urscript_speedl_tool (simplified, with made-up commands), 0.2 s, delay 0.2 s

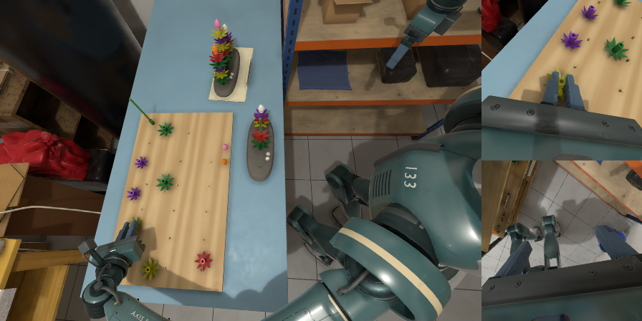R 404 481 472, 0 100 0, 74 0 68, 110. L -387 644 30, -20 64 74, 97 -1 26, 12. Base. Camera 681, -8 94 33, 100 9 0

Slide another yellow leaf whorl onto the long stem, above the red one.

right: speedl(in_tool([0.000, 0.000, 0.000, 0.00, 0.00, 0.00]), a=5)
right: rq_move(0)
left: speedl(in_tool([0.119, 0.131, -0.047, -0.25, 0.00, 0.21]), a=5)
left: rq_move(255)
set_base([0.000, 0.000, 0.00])
